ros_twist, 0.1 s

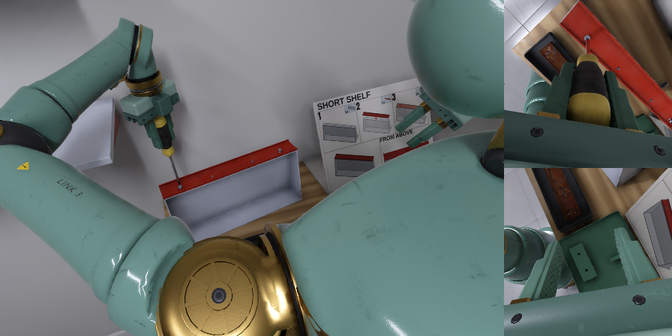R 395 -248 1141, 14 65 -75, 98 -20 1, 54. L 508 311 1191, 1 -1 -100, 68 -74 1, 29. Base. Camera -80 229 1568, 74 -15 -66, -25 -97 -7

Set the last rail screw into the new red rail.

right_twist: {linear: {x: 0.000, y: 0.000, z: 0.000}, angular: {x: 0.00, y: 0.00, z: 0.00}}
right_gripper: {position: 0.054}
left_twist: {linear: {x: 0.000, y: 0.000, z: 0.000}, angular: {x: -0.05, y: 0.03, z: 2.18}}
left_gripper: {position: 0.000}
cmd_vel: {linear: {x: 0.000, y: 0.000}, angular: {z: 0.00}}
